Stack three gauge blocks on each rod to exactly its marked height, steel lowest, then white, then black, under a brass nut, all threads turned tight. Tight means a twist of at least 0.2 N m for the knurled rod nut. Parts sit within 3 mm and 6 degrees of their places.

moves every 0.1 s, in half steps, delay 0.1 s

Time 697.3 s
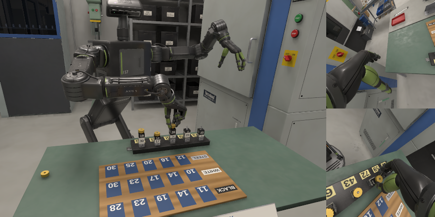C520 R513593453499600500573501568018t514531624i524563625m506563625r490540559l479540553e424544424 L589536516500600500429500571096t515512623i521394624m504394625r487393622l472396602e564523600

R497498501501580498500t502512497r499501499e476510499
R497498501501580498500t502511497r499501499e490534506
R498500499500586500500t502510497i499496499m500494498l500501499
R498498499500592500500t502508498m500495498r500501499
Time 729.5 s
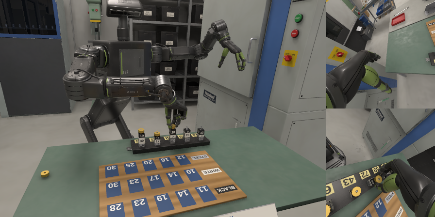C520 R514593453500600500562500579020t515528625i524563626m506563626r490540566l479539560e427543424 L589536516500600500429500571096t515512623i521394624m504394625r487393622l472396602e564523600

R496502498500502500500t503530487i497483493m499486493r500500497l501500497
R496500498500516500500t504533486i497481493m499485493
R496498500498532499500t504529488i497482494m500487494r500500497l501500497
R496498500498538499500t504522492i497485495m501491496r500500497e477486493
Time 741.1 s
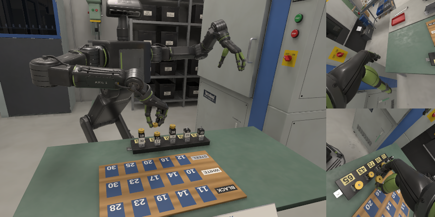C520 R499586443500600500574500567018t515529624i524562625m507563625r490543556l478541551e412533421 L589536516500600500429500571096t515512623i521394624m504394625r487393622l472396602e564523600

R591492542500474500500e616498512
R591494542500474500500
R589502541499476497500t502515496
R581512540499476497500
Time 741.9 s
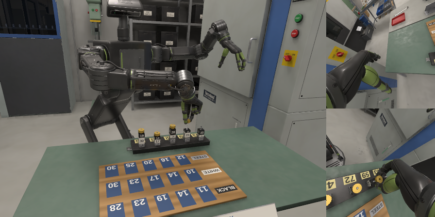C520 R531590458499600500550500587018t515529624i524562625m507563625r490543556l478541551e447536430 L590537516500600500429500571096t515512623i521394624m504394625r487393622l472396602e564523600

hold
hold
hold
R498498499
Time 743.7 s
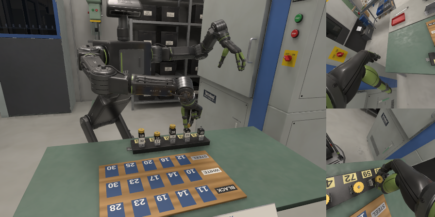C520 R530595457500600500549500587018t515529624i524562625m507563625r490543556l478541551e447539431 L589536516500600500429500571096t515512623i521394624m504394625r487393622l472396602e564523600

hold
hold
R496504498
R498508499
R497508501
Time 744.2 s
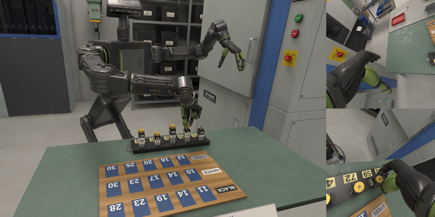C520 R530595457500600500549500587018t515529624i524562626m507563625r490543556l478541551e447539431 L589536516500600500429500571096t515512623i521394624m504394625r487393622l472396602e564523600

R496506500500504500500t501510497i499495498m499494498
R496504498500522500500t500504499i500498499m500498499
R496502498500542500500t500501500i500499500m500499500
R496500498498560499500i500499500e463472480
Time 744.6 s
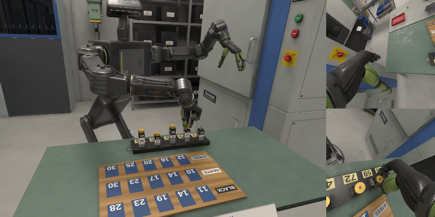C520 R530596457500600500555500583018t514529624i524562625m506563625r490543556l478541551e446539430 L589536516500600500429500571096t515512623i521394624m504394625r487393622l472396602e564523600

R496502498497570501500t501503499r500497510l501498509
R497500496500572500500t502508498i499496498m500495498r500497508l501498507e476450486
R496500498500568500500r500499503l500499503
R498498499500564500500i499495499r500500497l500500498e498446499
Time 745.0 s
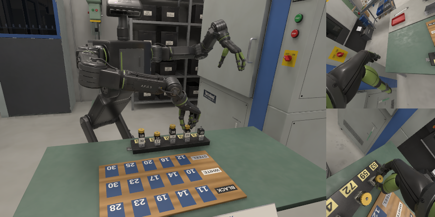C520 R530597457499600500587501548019t514529624i524563626m507564626r490540563l479539557e439532426 L589536516500600500429500571096t515512623i521394624m504394625r487393622l472396602e564523600

R498498499499562497500t501509498i498493499m499493498
R496498500499564497500t501512497i498493498m499493497r500500497l501501498
R498498499500570500500l501501498
R499498497500574500500t501509498i499494498m500494498r500501497l500501498
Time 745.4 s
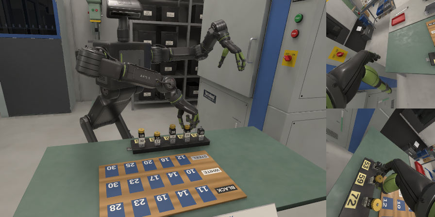C520 R530597457500600500600500497018t515530624i524563626m506563625r490540559l479540554e440524427 L589536516500600500429500571096t515512623i521394624m504394625r487393622l472396602e564524600

R498498499501584498500t500508498m500495498l500500498
R500498500501596498500l500501498
R500498500501604498500m500496499r500501499
R498498499500606500500i499495499l500501499e578514549
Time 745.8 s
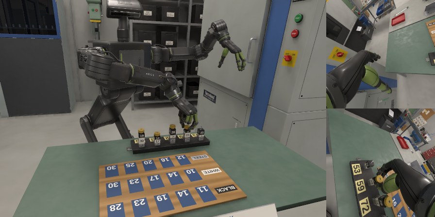C520 R530597458500600500583501444018t515529624i524563625m506563625r490541557l479541552e447528430 L589536516500600500429500571096t515512623i521394624m504394625r487393622l472396602e564524600

R498496499500606500500t501509498i499496499r499501499
R498498499500604500500t501508498i499497499m500497498
R497498501500590500500t501504499i500499499m500499499r500501500e560526554
R497498501499568502500t501500500i500501500m500501500r501500500
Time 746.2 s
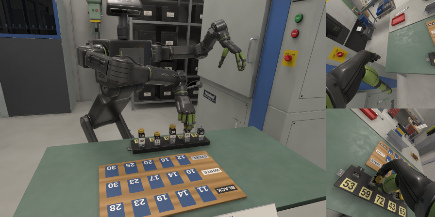C520 R531597457500600500519500402019t513528624i524562625m506563625r490542556l478542551e463533441 L589537516500600500429500571096t515512623i521394624m504394625r487393622l472396602e564522601

R497498501500540500500t501498500i500503500m500502500
Rt501496500i500505500m500504500
R496498500500502500500t501493500i500509500m500508500r500499502l501498502
Ri500507500r499498506l501497503
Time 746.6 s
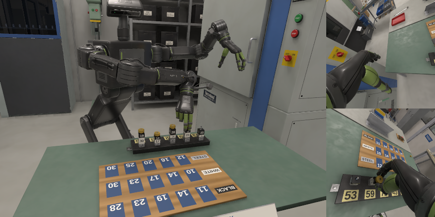C520 R531597457500600500485500401024t514526624i524565625m506565625r491542556l478542551e468535446 L589536516500600500429500571096t515512623i521394624m504394625r487393622l472396602e564523600

Rt501497500l500499504
Rm500501500l500499503
R500498500500484500500r500500502l500500502
R500496500500460500500r500500502l500500502
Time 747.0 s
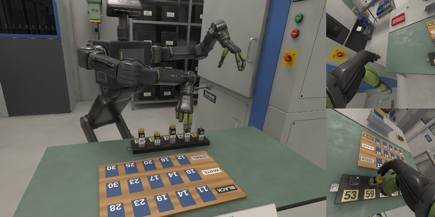C520 R530597457500600500485500401036t515521624i524572625m506572626r490540562l478540555e468535446 L589536516500600500429500571096t515512623i521394624m504394625r487393622l472396602e564523600

R498494499500432500500r500500502l500500502e463474462
R496494498500406500500r500500502
R496496500500394500500r500500502l500500502e432470444
R496498500500390500500r500500502
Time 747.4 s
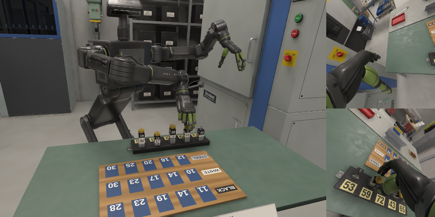C520 R531596457500600500533500406036t515521624i524572625m506572626r490540564l478539557e460531438 L589536516500600500429500571096t515512623i521394624m504394625r487393622l472396602e564523600

R496498500500388500500l501500502
R498498499500390500500e427484462 Le500500500
R498498499500404500500e449474477 Le501500498
R498496499501422498500e472472489
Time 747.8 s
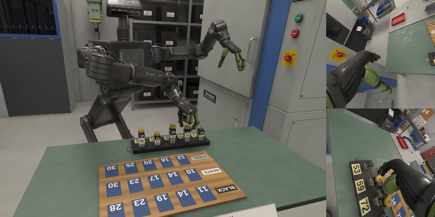C520 R530596458499600499592501461036t515521624i524572625m506572626r490540566l479539559e444526428 L589536516500600500429500571096t515512623i521394624m504394625r487393622l472396602e564523600

R497498501503432499500
R498498499502436501500
R497498496500440500500
R499496497501442498500
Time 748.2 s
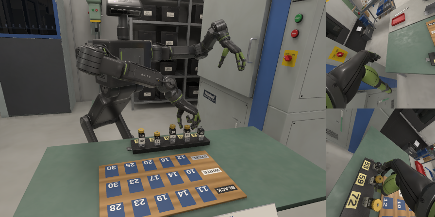C520 R530597458499600500599501515036t515521624i524572625m506572626r490540566l479539559e440522427 L589536516500600500429500571096t515512623i521394624m504394625r487393622l472396602e564523601

R497498501500440500500e496560498
R497498501500434500500t500505500i500496500m500495500e506586505
R496498500500424500500e523584516
R496496498501414498500i500496500m500495500
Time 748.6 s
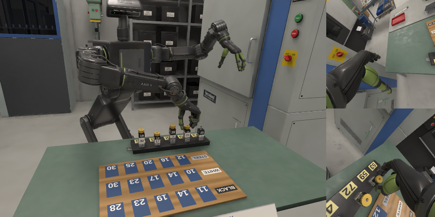C520 R530596457499600500583501556034t515522624i524571625m506571626r490540566l479539559e440533427 L589537516500600500429499571096t515512623i521394624m504394625r487393622l472396602e564523600

R496500500500404500500t500504500i500496500m500494500
R497498501498396499500t500504500i500496500
R497498501500410500500i500496500
R496500500500436500500t500501500i499500500m500498499
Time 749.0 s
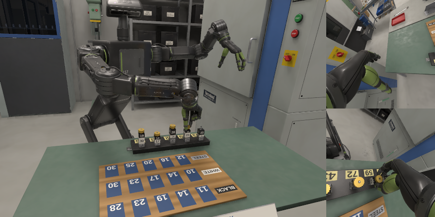C520 R530596457500600500527500596022t515528624i524566625m506565626r490540566l479539559e453541435 L589536516500600500429500571096t515512623i521394624m504394625r487393622l472396602e564523600

R496498500500484500500t501508498i499498499m500496498r500500498l500500499
R496498498498532499500t501515495i499495498m500493497r500500497l500500497e471498477
R495498497498572499500t501517495i499493498m500493497
R496496500500596500500t502517495i499492498m499491497r500500497
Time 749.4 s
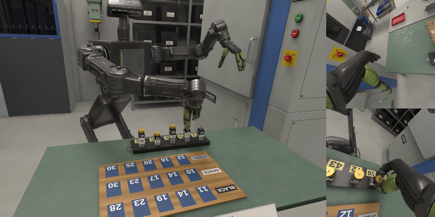C520 R531596457500600500512500599019t515529624i523564625m506563625r490540565l479539558e458541438 L589537516500600500429500571096t515512623i521394624m504394625r487393622l472396602e564523600

R496496500500598500500r500500497l501501498e424482454
R497498501500590500500l501501498
R497498501498584499500t502514496r500500497l501501498e456458476
R497496501499574497500t502513496i499493498m500492497l500500498
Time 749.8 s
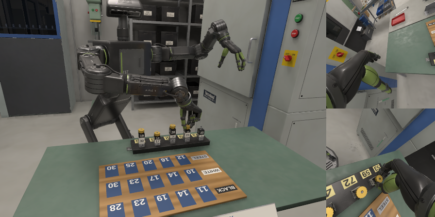C520 R530596457499600500577501563018t515530624i523564625m505563625r490540561l479540555e440535427 L589536516500600500429500571096t515512623i521394624m504394625r487393622l472396602e564523600

R497498501501566498500t501512496i499494498m501493497r500501497l500500498e488456492
R498498499501562498500t501511497i500495499l500500498e501452498
R497496501500564500500t501508498i500497499m500495498r500501498l500501498
R497496501500566500500t501507498m500496498r500501498
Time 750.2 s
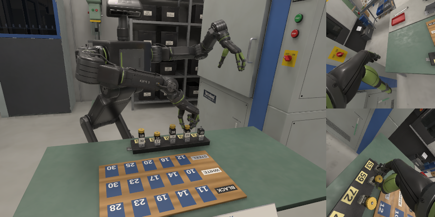C520 R530596457500600500597500525018t515530624i523564625m506563625r490541558l479540553e438528426 L589537516500600500429500571096t515512623i521394624m504394625r487393622l472396602e564523600

R499498502501568498500t501508498
R500496500501574498500r500501499l500501499
R500496500501588498500t501510497i499496499m500495498r499501499
R500496500501602498500t502513497i499495499m499493498e563514531
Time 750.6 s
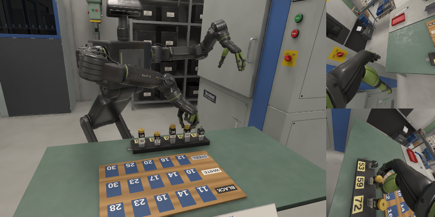C520 R530596457499600500597500474019t515529624i524564625m507563625r490542557l478541551e441528427 L589536516500600500429500571096t515512623i521394624m504394625r487393622l472396602e564523600

R500496500500610500500t502515496i499494499m499492498r499501499
R500496500500612500500
R499496502500612500500m500494498e580522559
R499496502500604500500t502510497i499497499m500496498
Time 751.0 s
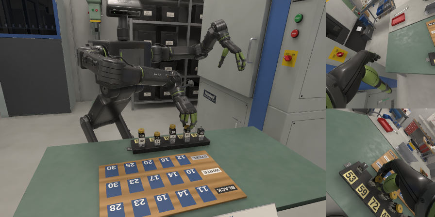C520 R530596457500600500540500409018t514529624i523563625m506562626r489543556l478542551e460533438 L589537516500600500429500571096t515512623i521394624m504394625r487393622l472396602e564523600

R499496502500584500500t501502500i500499500m500499500
R499496502500552500500t501498500i500502500m500501500e538496536
R497496501501502503500t501496500i500504500m500503500e512474508
R497496501502456501500t501494500i500507500m500508499r500499501l500500501e480468477
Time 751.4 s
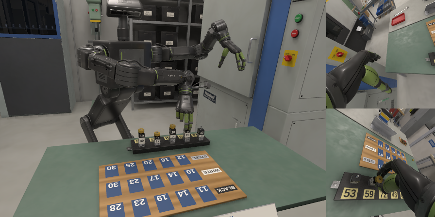C520 R531596457501600499491499400022t514527624i524564625m506564626r489543556l478542551e467533445 L589536516500600500429500571096t515512623i521394624m504394625r487393622l472396602e564523600

R496500500502420501500t500494500m500509499r500498504l500498504
R496498498500398500500t500496500i500505500m500506499r500499504l500499503
R496498498500390500500m500502500r500499507l501498505
R496498498500390500500l500500503
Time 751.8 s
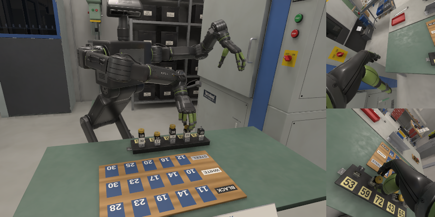C520 R531596457500600500542500409034t514522624i524570625m506573625r490541559l478540554e458529437 L589536516500600500429500571096t515512623i521394624m504394625r487393622l472396602e564523600

R497498501500390500500r500499505l500500503
R497498501500394500500r500500502l501500502e437484469 Le500500500
R498498499500410500500r500500502l501500502
R499498497500426500500
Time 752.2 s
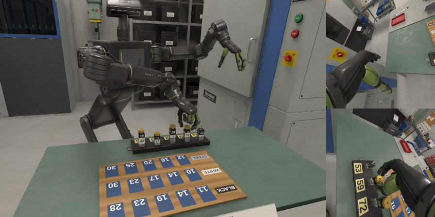C520 R530596458499600500595501470036t515521624i523572625m506572625r490540565l478540557e443527428 L589536516500600500429500571096t515512623i521394624m504394625r487393622l472396602e564523600

R496500498502432501500l500500501
R496496498503436499500l500499501
R498496499501440498500
R498498499498440499500
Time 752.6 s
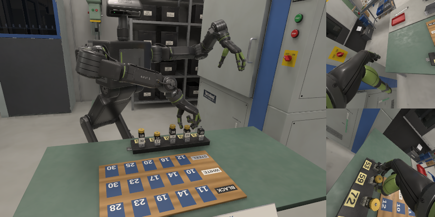C520 R530596457499600500598501521036t515521624i523572625m506572625r490540566l478540559e439525426 L589536516500600500429500571096t515512623i521394624m504394625r487393622l472396602e564523600

R497498501500436500500t500505500i500496500m500495500l501500500e511558505
R497498501500426500500e522588515
R496498500500418500500i500496500m500495500e536584527
R496498498500408500500t500504500i500496500m500495500
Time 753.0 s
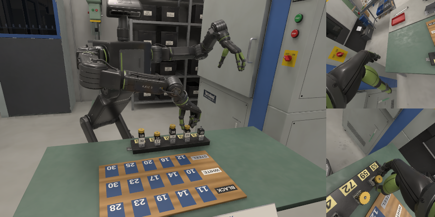C520 R530596457499600499576501565029t515524624i523569625m506569625r490540566l479539559e441537427 L589537516500600500429500571096t515512623i521394624m504394625r487393622l472396602e564523600

R497500501500396500500t500504500i500496500m500495500
R499498502501404498500i500496500
R497498501500426500500t501500500i500501500m500499500
R496498500500454500500t501508498i500498499m500498499r500500498l500500499
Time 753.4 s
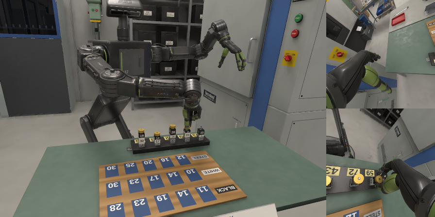C520 R531596457500600501510499600021t515527624i523565625m506564625r490540566l479539559e460542440 L590537516500600500429500571096t515512623i521394624m504394625r487393622l472396602e564523600

Rt501515495i499494498m500494497r500500497l500500497
R495496497498496499500t501519494i499492498m500492496l501500497
Rt501519494i499492498m500491496r500500497
Rt502518495r500500497l501501498
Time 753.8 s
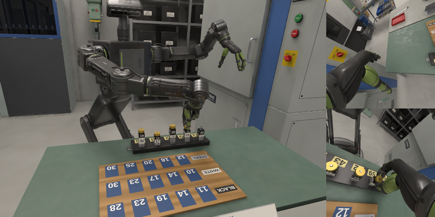C520 R530596457500600501496499600018t515530624i523563625m506563625r490540564l479539557e462542442 L589536516500600500429500571096t515512623i521394624m504394625r487393622l472396602e564523600

R497496501497514501500l500500498
R496496498498538499500t502517495r500500497l500500498
R496496498500566500500t502516495i499493498m499492497l500500498e435504455
R496496498500592500500t502514495i499494498r500501497l500501498
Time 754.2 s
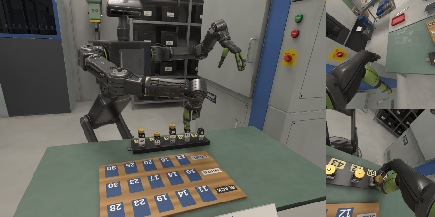C520 R530596457500600499508501600018t515530624i524563625m506563625r490540561l479540555e458543439 L589536516500600500429500571096t515512623i521394624m504394625r487393622l472396602e564523600

R496496498500600500500t502513496m500493497l500501498
R496496498501594498500r500501498l500501498e428480460
R496496498501586498500t501511497r500501498
R498496499498578499500t501512497l500501499e463462480
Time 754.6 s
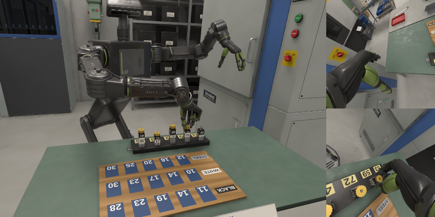C520 R530596457499600500569501572018t516530624i524564625m506563625r490541558l478541552e442541429 L589536516500600500429500571096t515512623i521394624m504394625r487393622l472396602e564523600

R498496499498572499500e484454488
R498496499501568498500r500501499
R496496498501568498500
R498496499501570498500t501508498i499496500m499495499r500502499
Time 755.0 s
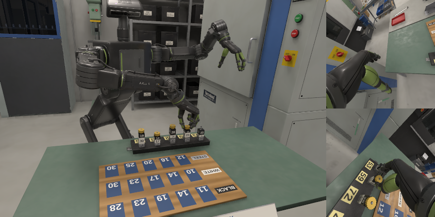C520 R530596457499600500598501519018t516530624i524564625m507563625r490542556l478542551e437532425 L589536516500600500429500571096t515512623i521394624m504394625r487393622l472396602e564524600

R498496499500572500500i499496499
R498496499500580500500
R501498498499594497500t500507498e549510522
R500496500499604497500i499496499m500496498
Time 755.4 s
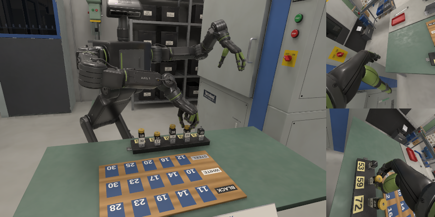C520 R530596457499600500593501463019t516530624i524564625m506563625r490543556l478542551e443535428 L589536516500600500429500571096t515512623i521394624m504394625r487393622l472396602e564523600

R498496499501610498500
R498498499500612500500t500510497e583518554
R498496499500612500500t501511497
R497496501500602500500t501507498i500498499m500498499e574516563
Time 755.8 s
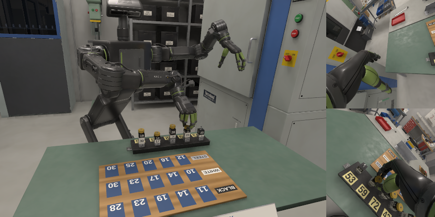C520 R530596457500600500546500411019t515528624i523563625m506562625r490543556l478542551e456538436 L589537516500600500429500571096t515512623i521394624m504394625r487393622l472396602e564523600

R497496501502580501500t501501500i500501500m500499500
R497496501502540501500t501498500i500502500m500502500
R498498499499492502500t501496500i500504500m500504500e499488497
R498498499500448500500t501493500i500507500m500508500r500499502l500499501e476480472
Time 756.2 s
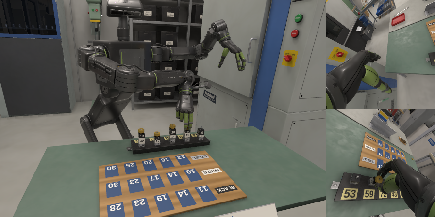C520 R530596457500600500491500400021t515527624i523564625m506564625r490543556l478542551e466541445 L589537516500600500429500571096t515512623i521394624m504394625r487393622l472396602e564523600

R496498498500414500500m500508500r500498504l501498503
R496498500500394500500t500497500m500505500r500496505l501498506e431476442
R496498500500390500500i500502501r500498506l500500504
R496498500500390500500l500500503e420480450
